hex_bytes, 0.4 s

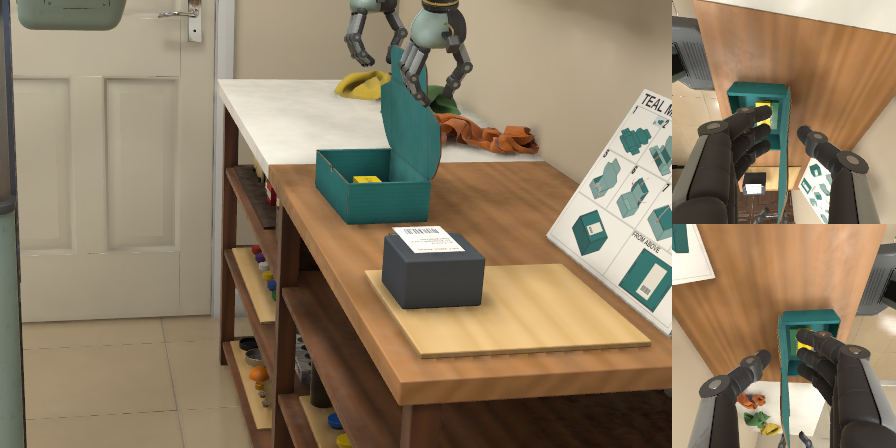R 183 359 1803, 4 97 22, -96 9 -25, 29, tips 0 -24 145, 23 23 146, 0 23 147, -23 22 147. L 100 360 2114, 14 97 -18, 96 -9 27, 30, tips 0 25 145, 23 -22 146, 0 -23 147, -23 -22 146. Base. Camera 1489, 2 32 95, 100 -5 0

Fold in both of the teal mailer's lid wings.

7D37C0820800800800C428008008008008008008008008008008008007D7832819800800800C3C800800800800800800800800800800800800800800800
